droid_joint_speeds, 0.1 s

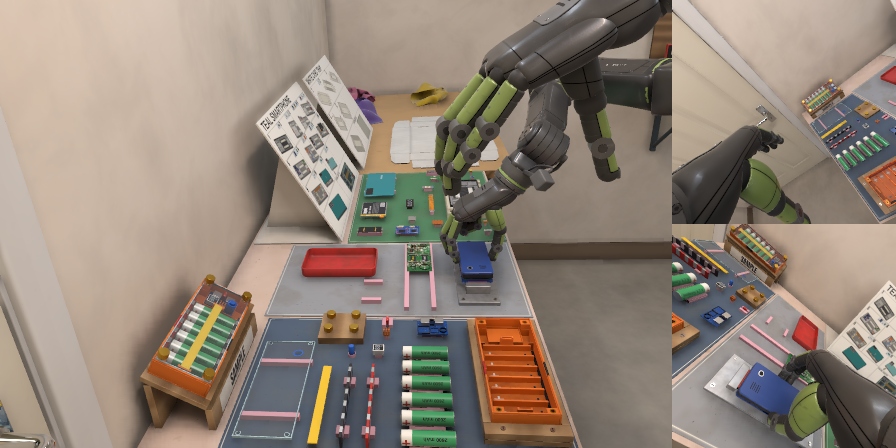R joints 85 61 -102 136 -141 73 -95, 404 -195 886, 1 1 -100, 100 0 1, 46, tips 14 17 124, 23 78 125, 6 78 125, -10 42 56, -22 42 51. L joints 127 63 -82 110 93 -98 48, 419 275 1214, 0 0 -100, -100 0 0, 96, tips 15 12 123, 21 -106 124, 4 -106 125, -13 -107 122, -28 -104 102. Torso joints 394. Base. Camera 507 700 1368, 14 -90 -42, -99 -12 -7

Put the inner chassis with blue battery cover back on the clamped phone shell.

[-0.03, 0.00, -0.01, -0.01, -0.05, -0.01, 0.02, 0.67, 0.000, 0.000, 0.000, 0.000, 0.000, 0.000, 0.000, 0.000, 0.000, 0.000, 0.000, 0.000, 0.000, 0.000, 0.000, 0.00, 0.00, 0.00, 0.00, 0.00, 0.00, 0.00, 0.00, 0.000, 0.000, 0.000, 0.000, 0.000, 0.000, 0.000, 0.000, 0.000, 0.000, 0.000, 0.000, 0.000, 0.000, 0.000, 0.000, 0.000, 0.000, 0.00]
